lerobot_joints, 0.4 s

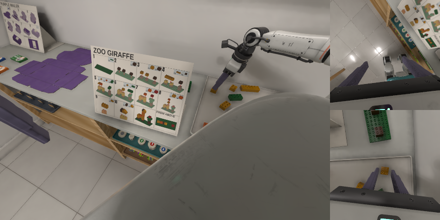R joints 86 97 -96 90 -83 68 -28, 378 -587 55, 22 8 -97, 33 -94 0, 45. L joints 121 39 -87 113 121 -100 78, 346 138 295, 0 0 -100, 0 -100 0, 128. Torso joints 335. Base. Head -37 52. Camera 130 -46 497, 49 -37 -78, -60 -80 0
{"right_j1.pos": 85.8, "right_j2.pos": 97.4, "right_j3.pos": -96.0, "right_j4.pos": 90.3, "right_j5.pos": -82.9, "right_j6.pos": 67.7, "right_j7.pos": -28.1, "right_grip.pos": 35, "left_j1.pos": 120.6, "left_j2.pos": 39.2, "left_j3.pos": -86.8, "left_j4.pos": 113.3, "left_j5.pos": 121.1, "left_j6.pos": -100.5, "left_j7.pos": 77.7, "left_grip.pos": 100, "t1.pos": 334.5, "forward.pos": 0.0, "left.pos": 0.0, "turn_left.pos": 0.0, "pan.pos": -37.1, "tilt.pos": 51.7}

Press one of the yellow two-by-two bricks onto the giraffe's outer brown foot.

{"right_j1.pos": 85.5, "right_j2.pos": 97.3, "right_j3.pos": -96.3, "right_j4.pos": 90.2, "right_j5.pos": -82.8, "right_j6.pos": 67.0, "right_j7.pos": -28.2, "right_grip.pos": 35, "left_j1.pos": 120.6, "left_j2.pos": 39.1, "left_j3.pos": -86.8, "left_j4.pos": 113.3, "left_j5.pos": 121.2, "left_j6.pos": -100.5, "left_j7.pos": 77.7, "left_grip.pos": 100, "t1.pos": 334.4, "forward.pos": 0.0, "left.pos": 0.0, "turn_left.pos": 0.0, "pan.pos": -37.1, "tilt.pos": 51.6}
